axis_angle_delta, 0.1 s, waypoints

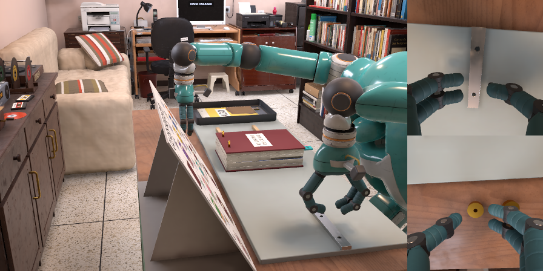R 639 -237 46, 0 -1 -100, 10 100 -1, 35, tips 0 -27 146, 12 26 146, -12 26 147. L 482 357 53, -1 1 -100, 100 -8 -1, 27, tips 0 23 130, 12 -21 131, -12 -22 131. Base. Camera 932 1011 488, -26 -90 -34, -96 27 0

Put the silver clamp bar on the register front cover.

right position: -0.1 0.0 0.1; rotation: 0.93 0.37 -0.05 0.5; thumb: 0.0 0.0 0.0; index: 0.0 0.0 0.0; middle: 0.0 0.0 0.0
left position: 0.0 0.2 -1.6; rotation: -0.10 0.00 -0.99 0.9; gripper: 2.7; thumb: 0.0 0.1 0.0; index: 0.0 0.0 0.0; middle: 0.0 0.0 0.0
base: 0.0 0.0 0.0
